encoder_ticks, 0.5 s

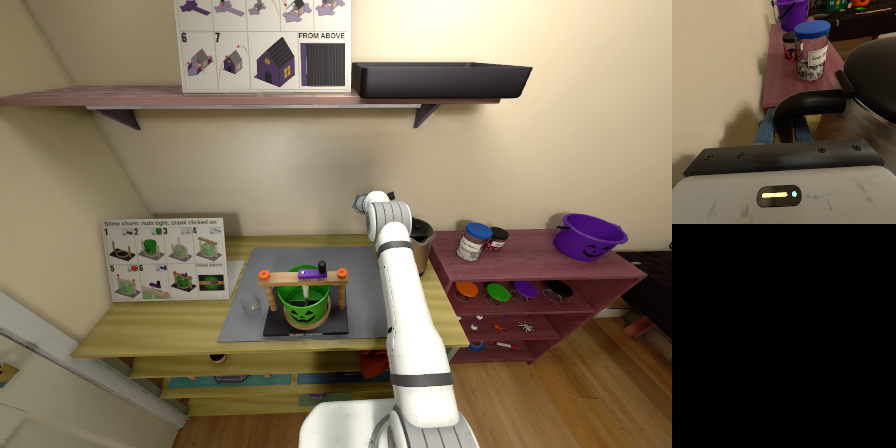R joints 0 63 59 -68 77 -57, 771 -196 144, 1 -90 -43, -100 2 -7, 23. Torso joints 544. Base. Camera 11 146 728, 79 -3 -61, -4 -100 0
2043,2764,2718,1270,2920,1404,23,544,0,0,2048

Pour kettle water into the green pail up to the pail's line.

2041,2625,2928,1206,2849,1620,10,544,0,0,2048
